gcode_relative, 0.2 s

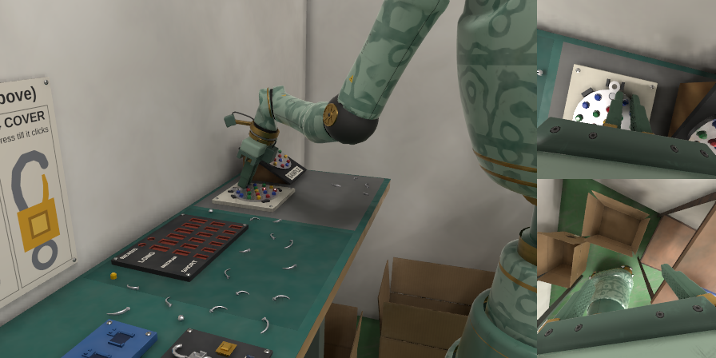R 479 -268 153, 0 0 -100, 0 -100 0, 110. L 480 458 30, 22 31 -93, 81 -58 0, 14. Base. Camera -585 639 392, 93 -21 -31, -22 -97 -1

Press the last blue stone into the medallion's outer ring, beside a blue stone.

T2 G91 G1 X0.1 Y0.0 Z3.9 A0.0 B0.0 C0.0 S23.4
